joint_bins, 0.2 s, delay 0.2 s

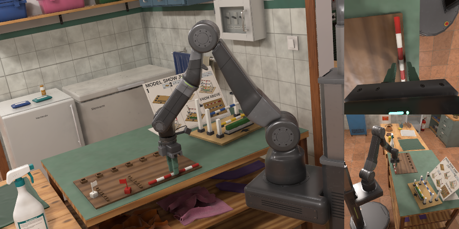R joints -28 38 100 0 42 -40, 472 148 33, 0 0 -100, -93 37 0, 28. Torso joints 470. Base. Camera -603 1297 763, 64 -71 -30, -77 -62 -16

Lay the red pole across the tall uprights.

128 129 128 128 128 128 66 128 128 128 128
